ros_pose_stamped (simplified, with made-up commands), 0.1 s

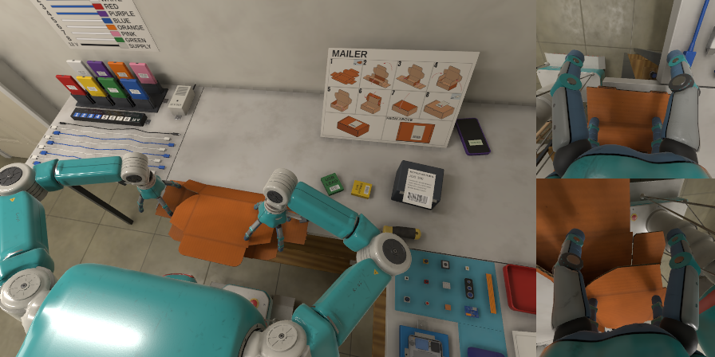R 356 -155 813, -20 23 -95, -62 72 30, 126, tips 0 -72 123, 73 0 123, 0 73 123, -78 0 120. L 414 246 779, 0 12 -99, 66 75 9, 126, tips 0 73 123, 73 0 123, 0 -74 123, -73 0 123. Base. Camera 93 -316 1653, 44 20 -87, 20 -97 -13
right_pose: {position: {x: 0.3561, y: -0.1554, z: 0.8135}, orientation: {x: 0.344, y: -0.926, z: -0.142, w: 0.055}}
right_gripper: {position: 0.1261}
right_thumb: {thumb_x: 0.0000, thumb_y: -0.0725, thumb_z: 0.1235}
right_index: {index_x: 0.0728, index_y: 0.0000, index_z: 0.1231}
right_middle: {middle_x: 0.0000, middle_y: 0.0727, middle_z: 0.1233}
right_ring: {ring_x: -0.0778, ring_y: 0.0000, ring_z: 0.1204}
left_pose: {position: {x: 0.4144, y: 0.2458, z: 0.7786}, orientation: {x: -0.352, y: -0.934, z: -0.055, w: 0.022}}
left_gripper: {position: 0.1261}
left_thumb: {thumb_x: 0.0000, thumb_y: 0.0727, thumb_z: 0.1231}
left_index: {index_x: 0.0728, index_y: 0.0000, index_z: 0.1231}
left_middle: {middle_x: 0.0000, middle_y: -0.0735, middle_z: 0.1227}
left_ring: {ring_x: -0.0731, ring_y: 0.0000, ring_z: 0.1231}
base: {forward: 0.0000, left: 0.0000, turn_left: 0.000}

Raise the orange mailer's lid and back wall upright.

right_pose: {position: {x: 0.3573, y: -0.1556, z: 0.7998}, orientation: {x: 0.341, y: -0.928, z: -0.125, w: 0.083}}
right_thumb: {thumb_x: 0.0000, thumb_y: -0.0729, thumb_z: 0.1233}
right_index: {index_x: 0.0731, index_y: 0.0000, index_z: 0.1234}
right_middle: {middle_x: 0.0000, middle_y: 0.0722, middle_z: 0.1235}
right_ring: {ring_x: -0.0672, ring_y: 0.0000, ring_z: 0.1254}
left_pose: {position: {x: 0.4131, y: 0.2500, z: 0.7604}, orientation: {x: -0.353, y: -0.931, z: -0.086, w: 0.036}}
left_gripper: {position: 0.1178}
left_middle: {middle_x: 0.0000, middle_y: -0.0474, middle_z: 0.1287}
left_ring: {ring_x: -0.0613, ring_y: 0.0000, ring_z: 0.1266}
base: {forward: 0.0001, left: 0.0000, turn_left: 0.000}
